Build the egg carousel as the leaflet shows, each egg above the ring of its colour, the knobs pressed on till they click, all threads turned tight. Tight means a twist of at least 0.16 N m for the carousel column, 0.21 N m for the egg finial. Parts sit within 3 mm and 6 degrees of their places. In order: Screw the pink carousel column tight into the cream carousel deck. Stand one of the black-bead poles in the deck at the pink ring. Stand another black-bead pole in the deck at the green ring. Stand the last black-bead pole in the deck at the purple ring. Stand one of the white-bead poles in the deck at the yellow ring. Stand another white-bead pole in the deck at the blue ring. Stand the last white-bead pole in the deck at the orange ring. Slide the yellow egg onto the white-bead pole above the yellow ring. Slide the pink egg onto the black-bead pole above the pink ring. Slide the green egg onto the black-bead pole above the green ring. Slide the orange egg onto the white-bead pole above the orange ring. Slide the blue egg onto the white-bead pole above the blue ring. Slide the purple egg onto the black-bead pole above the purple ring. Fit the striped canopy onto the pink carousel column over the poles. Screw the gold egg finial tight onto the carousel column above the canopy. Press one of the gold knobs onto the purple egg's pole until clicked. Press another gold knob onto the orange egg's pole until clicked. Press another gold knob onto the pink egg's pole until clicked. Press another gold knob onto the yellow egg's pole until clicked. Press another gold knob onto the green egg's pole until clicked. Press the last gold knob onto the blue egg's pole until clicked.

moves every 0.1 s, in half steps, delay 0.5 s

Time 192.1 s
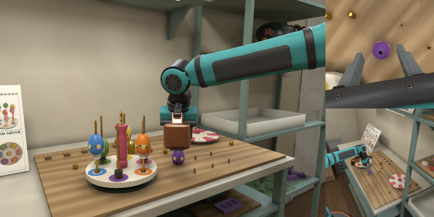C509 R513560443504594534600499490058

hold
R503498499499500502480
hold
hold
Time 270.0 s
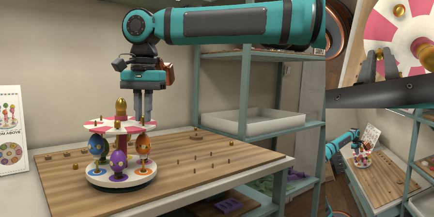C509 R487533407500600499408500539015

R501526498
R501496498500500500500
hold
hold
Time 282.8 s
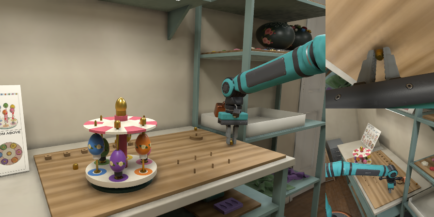C509 R571574495499600499400499491015

R384438401499496502500
R384436401499496502500
R384438401499496502500
R384438401499496502500
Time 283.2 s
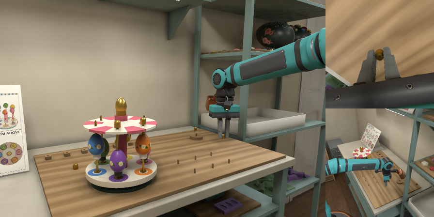C509 R558564484501600500401501489015

R383438403499496502500
R383438403499496502500
R383438403499496502500
R383438403499496502500
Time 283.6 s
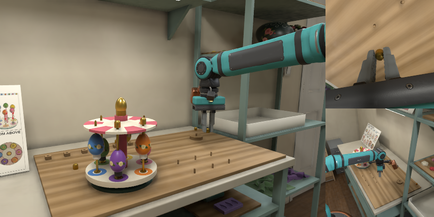C509 R539554469501600500401501487015

R384436401499496502500
R386438402499496502500
R390442407
R397450415497496501500
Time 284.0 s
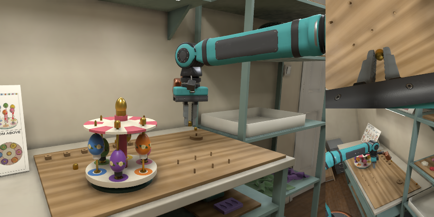C509 R518544452501600501401501484015

R420470433
R444490452
R471502472
hold
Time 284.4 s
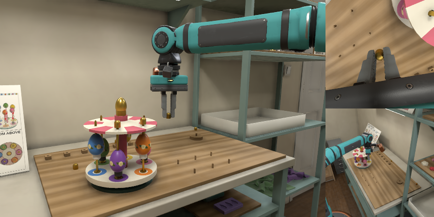C509 R502535438500600501402501483015

hold
R501498498
hold
hold
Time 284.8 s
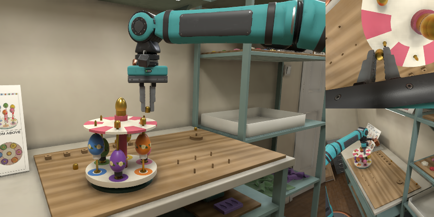C509 R487529426501600500402501481015

hold
R504500497
R504502497
R504506497
R503510499
R503512499
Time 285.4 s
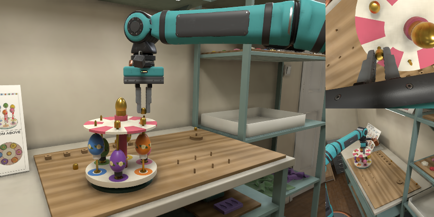C509 R485530425500600500402500481015

R503512499
R503512499
R501512498
R501512498
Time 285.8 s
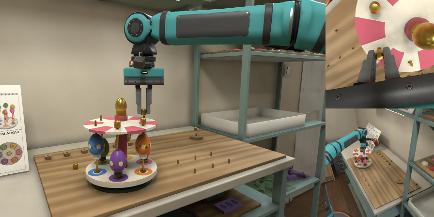C509 R486531425500600500402500481015

R501512498
R503516499
R503522499
R503526499
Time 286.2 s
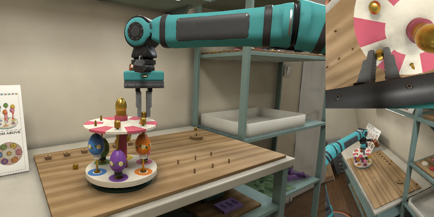C509 R486533425500600500402500481015

R501498498500500500500
hold
hold
hold
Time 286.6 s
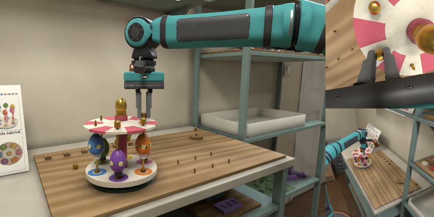C509 R486534425500600500402500481015

hold
hold
R503494499500500500529
R503490499
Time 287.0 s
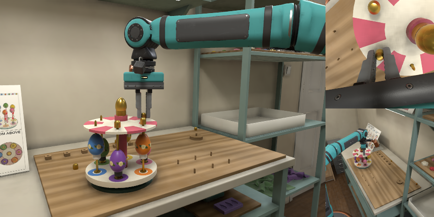C509 R485534425500600500402500481015

R504476502
R506462505500498500500
R515454528500490500500
R529460555500480500500
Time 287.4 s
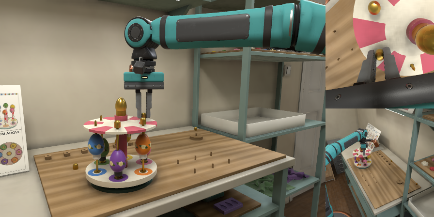C509 R485534425500600500402500481017

R545482590500468500500
R557506614502460501500
R565524629502456501500
R569534635502454501500
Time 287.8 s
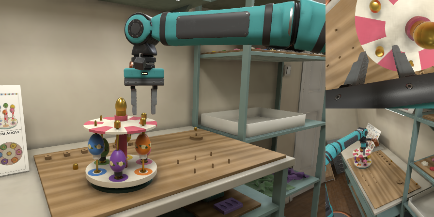C509 R486530425500600500402500480044

R568536637502452501500
R568538637501452498500
R567538639503452499500
R567540639503452499500
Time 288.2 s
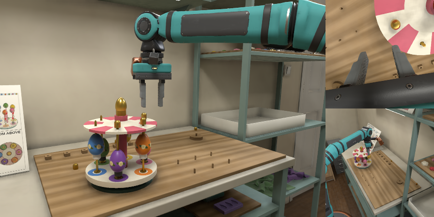C509 R492528440500600500407500464044

R568540637502452501500
R568538637500452500500
R568538637500452500500
R568540637501452498500
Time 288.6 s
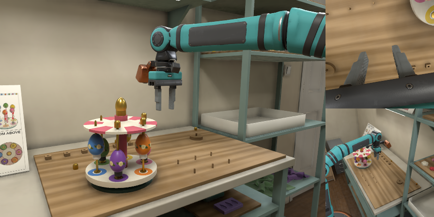C509 R503534462500600500420500440044

R568538637503452499500
R568538637502454501500
R568538637502454501500
R568538637500454500500
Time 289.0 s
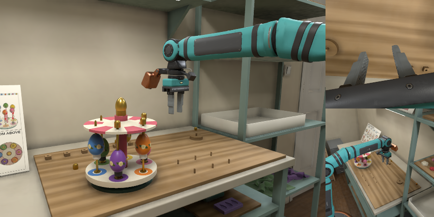C509 R513541485500600500439500421044

R568538637501452498500
R567540639501452498500
R568540637502452501500
R568538637502452501500
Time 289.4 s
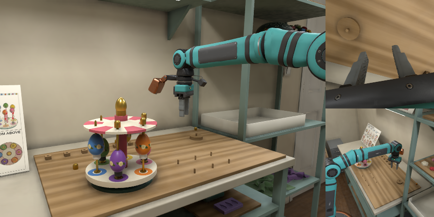C509 R523548507500600500462500408044

R566536632502454501500
R562534623501458498500
R550528601501466498500
R538520575500474500500
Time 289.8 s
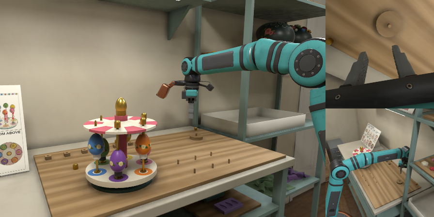C509 R534554530500600500488500401044

R523510543
hold
hold
hold
